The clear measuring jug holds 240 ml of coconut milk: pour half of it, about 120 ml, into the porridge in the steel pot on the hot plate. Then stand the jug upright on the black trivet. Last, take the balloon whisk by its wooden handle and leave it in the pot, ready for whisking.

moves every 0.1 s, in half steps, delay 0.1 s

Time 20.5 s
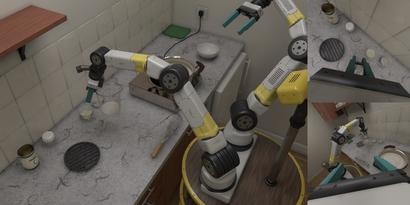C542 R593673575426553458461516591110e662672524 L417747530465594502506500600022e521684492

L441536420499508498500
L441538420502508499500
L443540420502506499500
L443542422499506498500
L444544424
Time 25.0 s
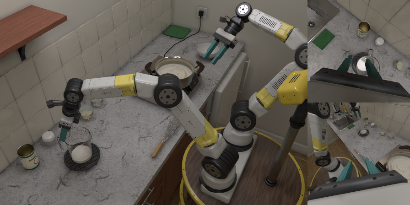C542 R564703548442571460444502583046e663672513 L403741468465594503507500600050e515675463

R446572448520484489500e475486508 L518486452
R447574448520486489500e470482510 L509492476500498500500
R448574450520486489500e464480512 L504498494
R449574451520484489500e455476517
R449574451520484489500
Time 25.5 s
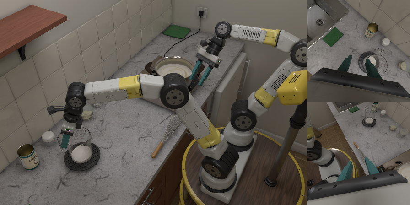C542 R549724534456584467432494573046e656668515 L407738457466594501503500600050e519671458

R449574451520484489500
R449574451518484490500
R447574452518484490500
R447576454520486491500
R449576453520486491500
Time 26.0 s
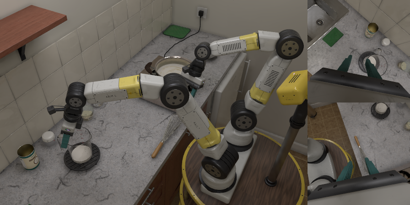C542 R534745521471593477421490560046e638660520 L407738457466594501503500600050e519671458

R449576453518486490500
R448576456514488491500
R450576457511490494500
R455574458508494498500
R461568464
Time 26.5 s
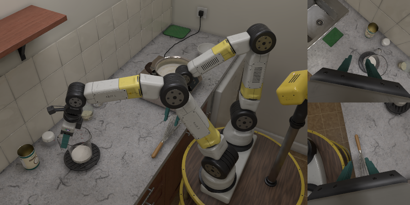C542 R519767508482598490413489547046e608657523 L407738457466594501503500600050e519671458

R469558474501500502500
R481540485
R494516494
R502502499
hold
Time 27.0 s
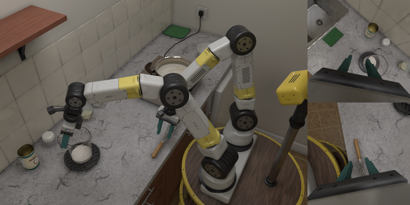C542 R512780502482598491412488546046e591658524 L407738457466594501503500600050e519671458

hold
hold
hold
R503498503 L505496503
R504498505
